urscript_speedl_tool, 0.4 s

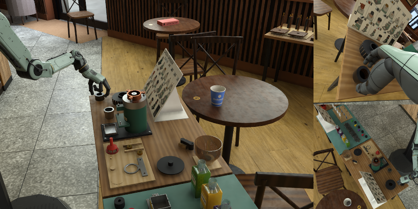R -358 839 1657, 0 100 0, 98 0 -22, 70, tips 20 11 149, 31 101 150, 8 101 150, -13 48 80. Base. Camera 1680, 0 49 87, 100 1 0

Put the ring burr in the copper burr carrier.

speedl(in_tool([-0.001, 0.000, 0.014, 0.00, 0.00, 0.00]), a=5)
rq_move(98)
set_thumb([0.000, 0.000, 0.000])
set_index([0.000, 0.000, 0.000])
set_middle([0.000, 0.000, 0.000])
set_ring([0.000, 0.000, 0.000])
set_base([0.000, 0.000, 0.000])
